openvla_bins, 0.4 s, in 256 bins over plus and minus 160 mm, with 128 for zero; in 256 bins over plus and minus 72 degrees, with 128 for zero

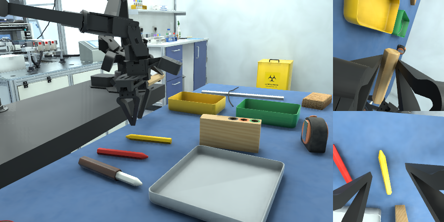R -70 15 692, 7 96 26, 18 -26 95, 55. L -26 -103 854, 82 54 -21, 38 -78 -50, 22. Camera 1123, -2 -95 -30

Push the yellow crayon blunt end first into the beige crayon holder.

126 139 128 129 132 130 132 128 128 128 128 128 128 45
